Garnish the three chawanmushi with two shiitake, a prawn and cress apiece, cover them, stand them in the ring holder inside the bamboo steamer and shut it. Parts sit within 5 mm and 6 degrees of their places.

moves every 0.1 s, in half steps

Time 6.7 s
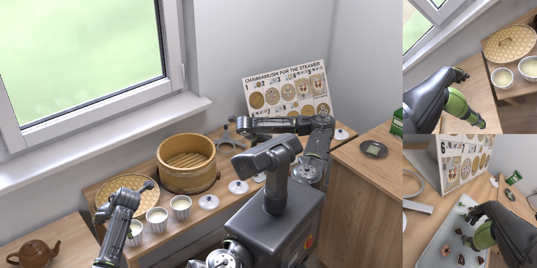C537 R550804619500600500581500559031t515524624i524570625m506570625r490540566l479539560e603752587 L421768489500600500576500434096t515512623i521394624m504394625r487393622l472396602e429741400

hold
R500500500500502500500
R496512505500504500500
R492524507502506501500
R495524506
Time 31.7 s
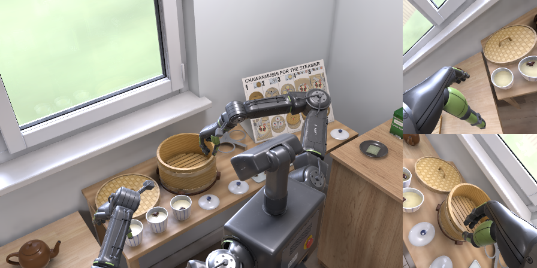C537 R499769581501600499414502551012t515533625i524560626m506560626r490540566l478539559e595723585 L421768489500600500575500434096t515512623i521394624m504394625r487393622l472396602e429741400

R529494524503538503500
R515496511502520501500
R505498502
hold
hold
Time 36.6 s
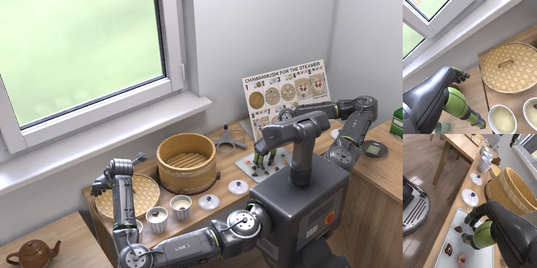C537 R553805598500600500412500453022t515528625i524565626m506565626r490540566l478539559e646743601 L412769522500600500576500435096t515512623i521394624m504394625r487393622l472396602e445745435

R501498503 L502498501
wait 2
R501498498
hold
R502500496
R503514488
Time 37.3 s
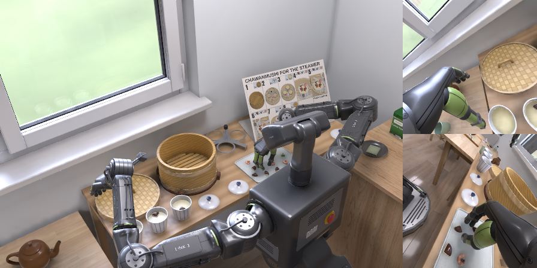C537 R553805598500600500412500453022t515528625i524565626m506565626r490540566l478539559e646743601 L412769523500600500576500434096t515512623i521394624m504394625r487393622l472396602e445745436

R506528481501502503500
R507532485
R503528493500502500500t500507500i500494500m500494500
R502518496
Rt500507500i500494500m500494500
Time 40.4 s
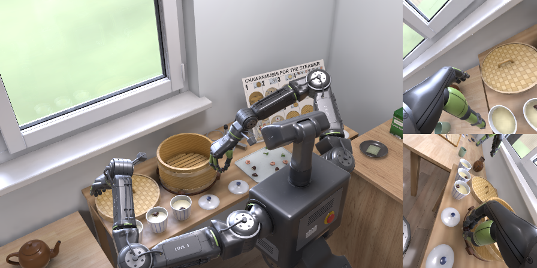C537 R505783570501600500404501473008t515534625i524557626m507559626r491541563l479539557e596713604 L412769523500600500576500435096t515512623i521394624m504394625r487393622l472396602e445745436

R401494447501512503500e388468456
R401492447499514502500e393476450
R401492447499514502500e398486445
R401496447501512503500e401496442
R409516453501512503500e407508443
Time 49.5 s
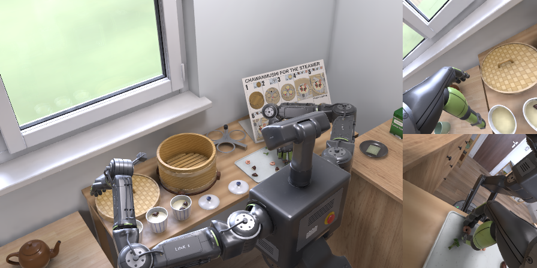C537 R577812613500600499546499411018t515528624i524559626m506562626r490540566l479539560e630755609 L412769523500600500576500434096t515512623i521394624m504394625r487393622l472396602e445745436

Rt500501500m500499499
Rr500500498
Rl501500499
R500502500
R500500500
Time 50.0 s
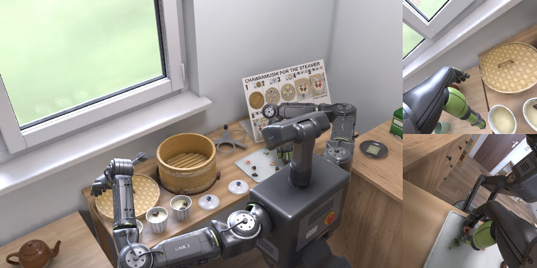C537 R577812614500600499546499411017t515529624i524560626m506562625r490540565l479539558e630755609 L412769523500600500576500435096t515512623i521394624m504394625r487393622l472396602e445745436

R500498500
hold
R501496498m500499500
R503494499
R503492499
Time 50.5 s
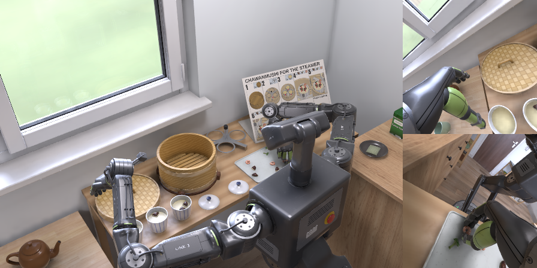C537 R577811614500600499546499411017t515528624i523560626m506562625r490540565l479539558e630755609 L412769523500600500576500435096t515512623i521394624m504394625r487393622l472396602e445745436

R501488498
R499470497t500502500i500498499m500499500
R492450494500502500500m500499500e499478502
R467440476501510503500t500505500i500495500m500496500r500500502l500500501
R453450468503514503500t500505500m500496500
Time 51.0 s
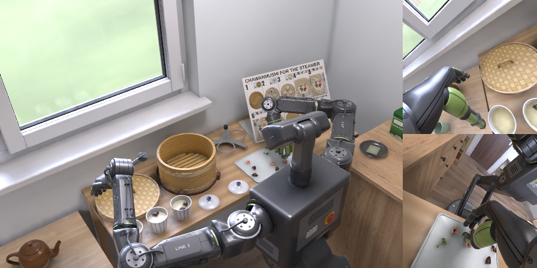C537 R572800611499600500542501409010t515532624i524556626m506559625r490540565l479539559e629751610 L412769523500600500576500435096t515512623i521394624m504394625r487393622l472396602e445745436

R471474481t500505500i500496500m500495500r500500501
Rt500505500i500495500m500495500
Rt500505500m500495500
Rt500501500i501500500m500501500
R510504507500498500500t500488500i500516500m500515500
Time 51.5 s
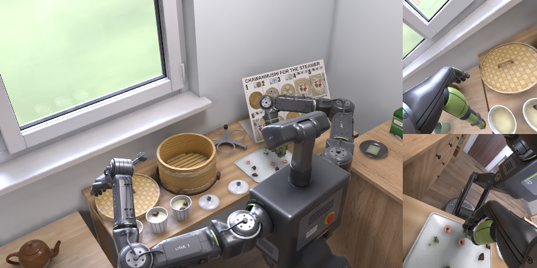C537 R570799609499600501540501408000t515538624i524552626m506554625r490540566l479539559e627751610 L412769523500600500576500434096t515512623i521394624m504394625r487393622l472396602e445745436

R520512520498496499500
R522524523499494497500i500516500
R517532516i500505499
R511524509500498500500
R505508502500498500500t500499500
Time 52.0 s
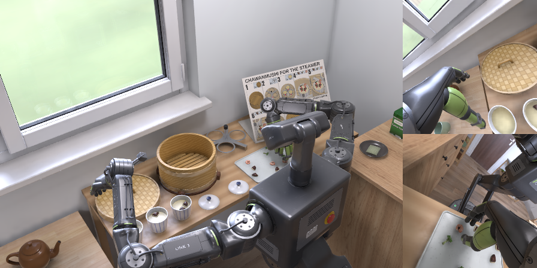C537 R574805614500600500543500410027t515526624i524568625m506568625r490540566l479539559e628753610 L412769523500600500576500434096t515512623i521394624m504394625r487393622l472396602e445745436

hold
hold
hold
hold
R511514500500504500500
R519528502500508500500
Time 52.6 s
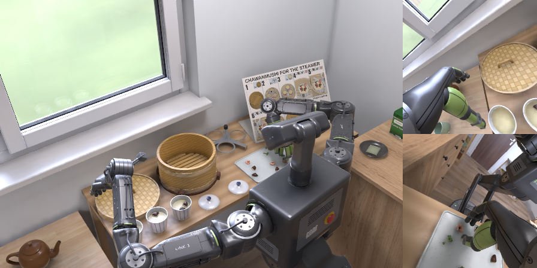C537 R574806614500600500542500409028t515525624i524568625m506568625r490540566l479539559e629753610 L412769523500600500576500435096t515512623i521394624m504394625r487393622l472396602e445745436

R517532501500506500500
R509530500t500505500i500496500m500495500
R502518501
Rt500505500i500496500m500495500
Rt500505500i500496500m500495500
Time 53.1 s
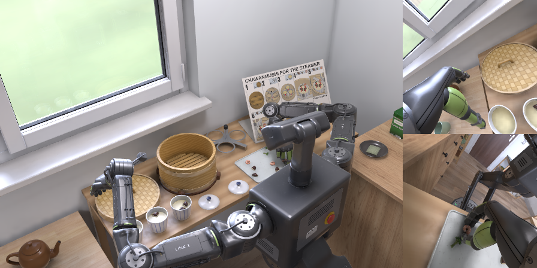C537 R576812615500600501540501408021t516528625i524564625m506564625r490540566l479539559e630755609 L412769523500600500576500435096t515512623i521394624m504394625r487393622l472396602e445745436

R502504496t499505500i500496500m500495500
Rt499506499i500496500m500498500
Rt499502499i500495500m500501499
Rt499505499i499500500m500498499
Rr500500499
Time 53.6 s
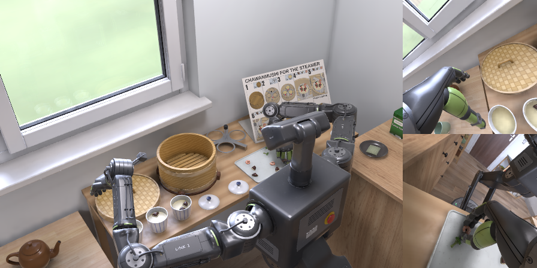C537 R576812615500600501540501408017t516528625i524560626m506562625r490540566l479539559e630755609 L412769523500600500576500434096t515512623i521394624m504394625r487393622l472396602e445745436

Rl500500499
Rm500499500
R501502498
R501500498
hold
R502498496
R502496496
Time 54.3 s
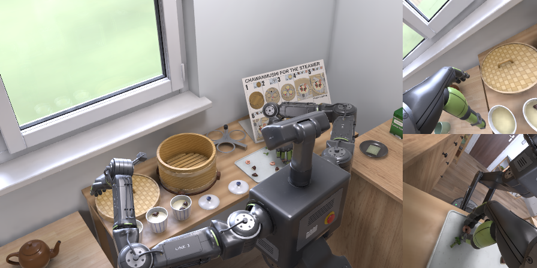C537 R576812614500600500540500408017t515530625i523562625m506561626r490540565l478539558e630755609 L412769523500600500576500434096t515512623i521394624m504394625r487393622l472396602e445745436

R503494499
R503492499
R501488498
R499470497500502500500
R492450494501504503500
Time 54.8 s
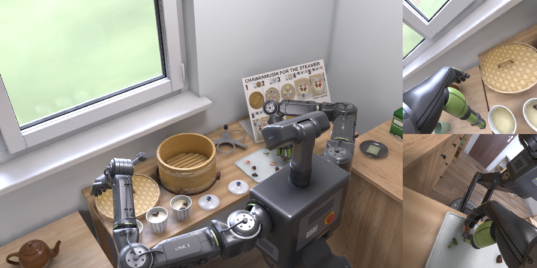C537 R576807614500600500539500408017t515530625i523562626m506562626r490540565l478539558e630754609 L412769523500600500576500434096t515512623i521394624m504394625r487393622l472396602e445745436

R467440476503510503500e489478506
R436440458502516505500e472478509
R413458445502522505500e457484512
R403478439504524506500e452490514
R400486435506526507500e446496513
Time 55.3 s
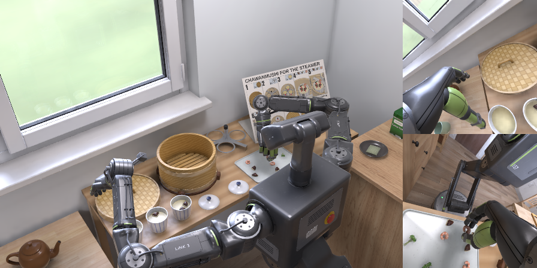C537 R555796601496600504522505403017t515530625i523562626m506562626r490540565l478539558e622750612 L412769523500600500576500435096t515512623i521394624m504394625r487393622l472396602e445745436

R400486435505526509500e442496511
R400486435505526509500e437492509
R400486435505528509500e431490506
R398488434506528507500e422486502
R398488434506526507500e418482498
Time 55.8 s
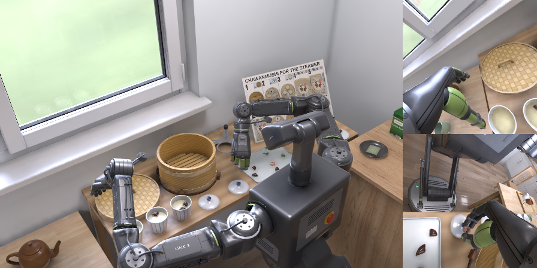C537 R526793584492599512496511401017t515530625i523562626m506562626r490540565l478539558e603747614 L412769523500600500576500435096t515512623i521394624m504394625r487393622l472396602e445745436

R400488435506526507500
R397484436507526508500
R399486437507528508500e411474479
R397486436508528506500
R399488437508526506500
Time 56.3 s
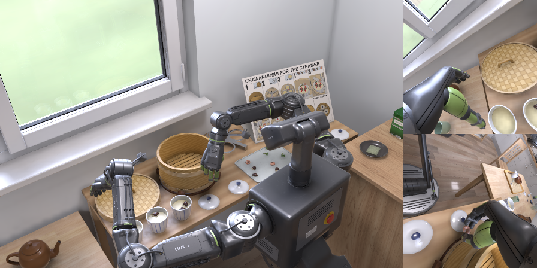C537 R498789566492598521471517406017t515530625i523562626m506562626r490540565l478539558e578740609 L412769523500600500576500435096t515512623i521394624m504394625r487393622l472396602e445745436

R397488436508526506500
R397486436508526506500e404466441
R397488436509526504500
R399490437509526504500
R405496442509524504500
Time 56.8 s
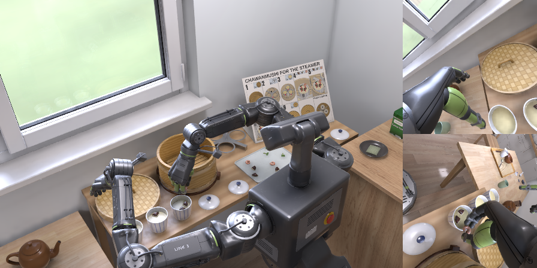C537 R469786549496595530449523417017t515530625i523562626m506562626r490540565l478539558e551733592 L412769523500600500576500435096t515512623i521394624m504394625r487393622l472396602e445745436

R435516460507518503500
R467532481505510504500e467528472
R489524495
hold
hold
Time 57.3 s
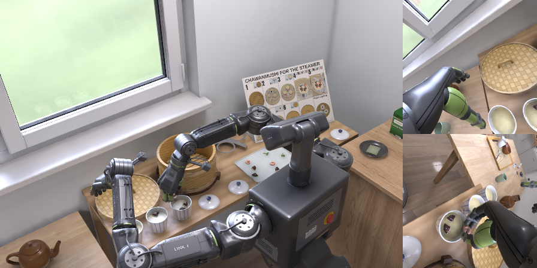C537 R462791545496594532443525422017t515530625i523562626m506562626r490540565l478539558e543737584 L412769523500600500576500434096t515512623i521394624m504394625r487393622l472396602e445745436

hold
R517506501503494503500 L525498507500504500500
R530514502506490507500 L553498519500506500500
R525522507504492506500e514522522 L582496533500510500500
R515526507501494503500e503538512 L604496542500514500500
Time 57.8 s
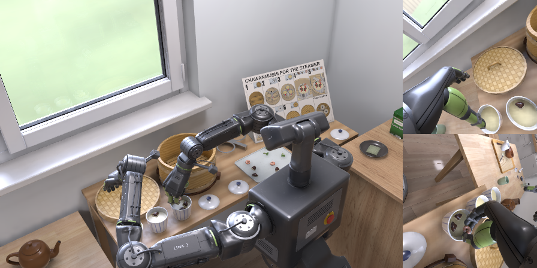C537 R466795546491593535447525419017t515530625i523562626m506562626r490540565l478539558e546739588 L425769528500600500571500430096t515512623i521394624m504394625r487393622l472396602e444745437

R506524505e497528503 L610496543500514500500
R501518503e496514498 L606498541500514500500
R500510500e498510499 L586498532500512500500
R503502499t500502499r500500499 L564498522500510500500
Rt500501500m500499500r500500499 L534498513
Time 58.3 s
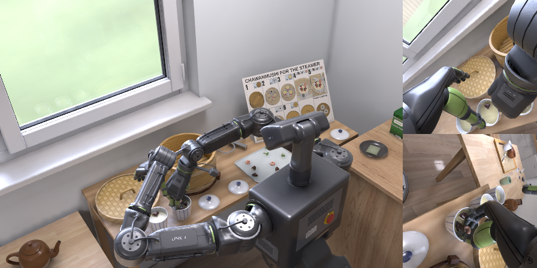C537 R466799546490593534447525419017t515530625i523562626m506561626r490540565l478539558e546743589 L448769537499600500563501422096t515512623i521394624m504394625r487393622l472396602e441742447

Rt500499500i500501500m500501500r500500501 L512498503
R500498500t500497500i500504500m500504500r500500501
Rt500497500
R503498499i500502500 L502498501
Rt500496500i500501500m500504501
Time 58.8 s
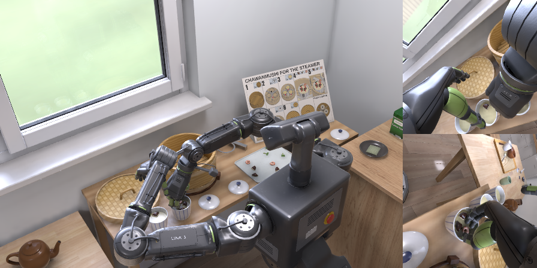C537 R466799546490593534447525419018t515530624i523565625m506562625r490540565l478539558e546743589 L448769537500600500563500422096t515512623i521394624m504394625r487393622l472396602e441742448

Rt500495500m500505501
R502494501t500494501m500506501
R503474499
R504446502502502501500t500494501m500505501
R510416507500504500500t500498500m500503501
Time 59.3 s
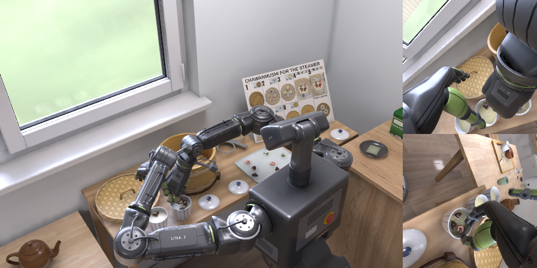C537 R466791547491593535446525419027t515524625i523565625m506568626r490540565l478539558e546740589 L448769537500600500563500422096t515512623i521394624m504394625r487393622l472396602e441742448

R519394515498510499500t500502500m500499500l500500501
R539398535496522500500t500504499m500498499e537442519
R557418554494534499500m500497499r500500501e561448536
R574446570492544499500t500503500e579464549
R583472579489550500500e592480554
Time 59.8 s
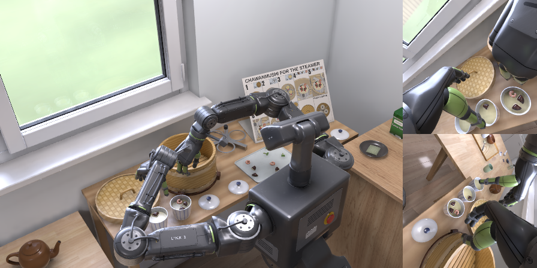C537 R481770560500595531425521437022t515528625i523565625m506565625r490540566l478539559e560727597 L448769537500600500563500422096t515512623i521394624m504394625r487393622l472396602e441742448

R587490585489552500500e600488551
R589496586491554500500
R589498584491554500500
R589496584490554502500
R589496586491552505500
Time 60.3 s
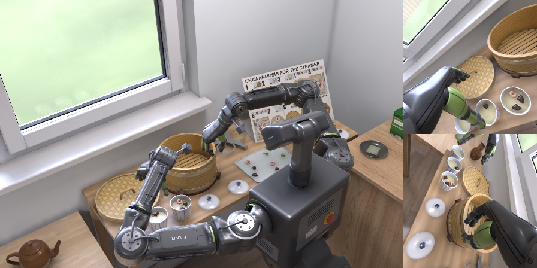C537 R505769583511598518403514481021t516529625i523565625m506565625r490540566l478539559e590727609 L448769537500600500563500422096t515512623i521394624m504394625r487393622l472396602e441742448

R589498586491552505500e609508512
R591498585491554505500e608508503
R589498584493552506500e605516497
R589498584495552506500e601520491
R589498584497552507500
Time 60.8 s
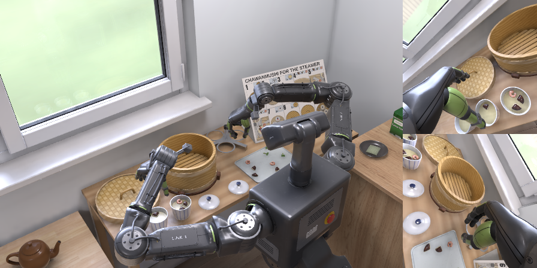C537 R530769607509599505405507530021t516529625i523565625m506565625r490540566l478539559e620731609 L448769537500600500563500422096t515512623i521394624m504394625r487393622l472396602e441742448

R590496582497552507500
R590498582497554507500
R588498581498552510500
R584498577499548508500
R569496562499540506500
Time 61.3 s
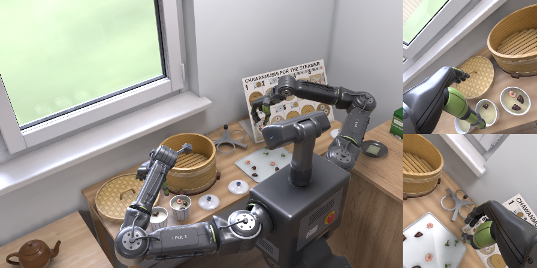C537 R553769629501600499429502571021t516529625i523565625m506565625r490540566l478539559e642739603 L448769538500600500563500422096t515512623i521394624m504394625r487393622l472396602e441742448

R550496545502530505500
R525498522502516501500
hold
hold
hold
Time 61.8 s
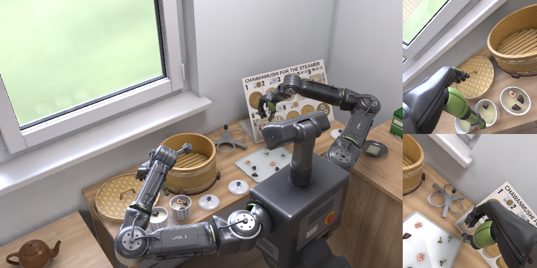C537 R558769633500600500437501578021t516529625i523565625m506565625r490540566l478539559e646741601 L448769538500600500563500422096t515512623i521394624m504394625r487393622l472396602e441742448

hold
hold
hold
R499496497 L502498496
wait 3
B500497500
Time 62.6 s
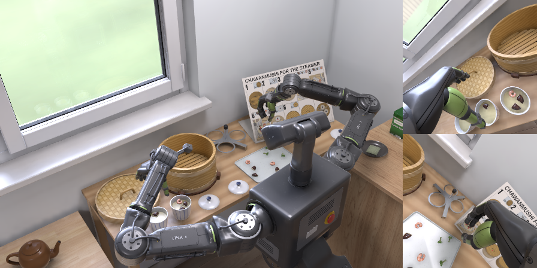C537 R557769633500600500437500578021t516529625i523565625m506565625r490540566l478539559e645741601 L448769537500600500563500422096t515512623i521394624m504394625r487393622l472396602e441742448

B499488500
L502498501 B498475500
B496463500
B495454500
B495447499
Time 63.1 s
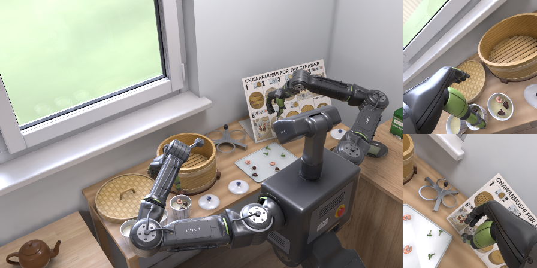C537 R570769642501600500437501578021t516529625i523565625m506565625r490540566l478539559e659741609 L461769546500600500563500422096t515512623i521394624m504394625r487393622l472396602e454741457

B495442499
B495442500
B495445500
R499498497 B496450500
B496458500
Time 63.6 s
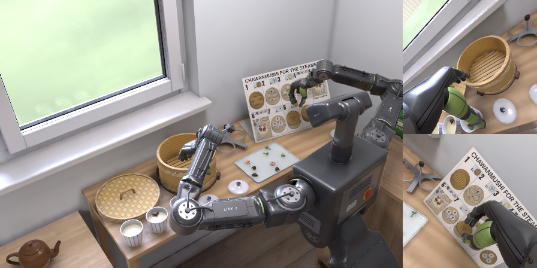C537 R596769659500600500437500578021t516529625i523565625m506565625r490540566l478539559e684741627 L487769564500600500563500422096t515512623i521394624m504394625r487393622l472396602e479742474

B497470500
B498482500
hold
hold
hold
